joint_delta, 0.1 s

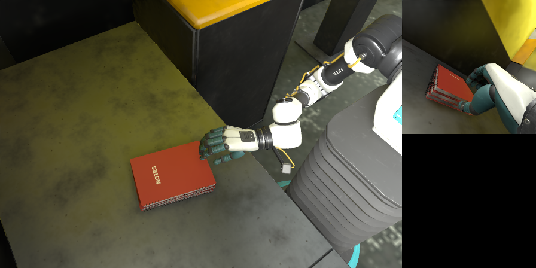R joints -16 22 139 146 55 -131, 435 -269 963, 66 -31 -69, 62 -30 73, 46, tips 15 16 125, 21 76 125, 4 76 125, -13 76 122, -27 79 109. Torso joints 358. Camera 723 51 1730, -34 -44 -83, -82 56 4

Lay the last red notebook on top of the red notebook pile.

R477482534464484499499t500501499i500500500m500499500r500500500
